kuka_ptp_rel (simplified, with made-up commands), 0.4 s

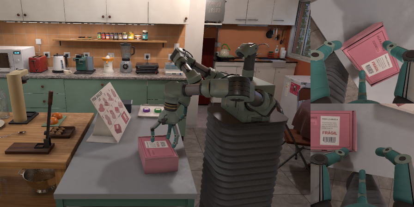R joints 121 10 -106 120 -126 91 24, 466 12 178, 53 0 -85, -42 -87 -26, 67, tips 0 -41 147, 36 21 147, -36 21 147. L joints 122 37 -123 92 -99 87 22, 562 253 156, 14 5 -99, 99 0 14, 98, tips 0 57 146, 49 -29 147, -50 -29 147. Torso joints 350. Base. Camera 830 1314 693, -19 -93 -31, -98 19 2

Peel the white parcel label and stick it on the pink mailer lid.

R: PTP_REL {A1 -0.10, A2 0.03, A3 -0.07, A4 0.03, A5 -0.11, A6 -0.05, A7 0.06}
R: GRIP(67.0)
L: PTP_REL {A1 4.66, A2 9.59, A3 -2.20, A4 -3.22, A5 0.72, A6 4.29, A7 -14.75}
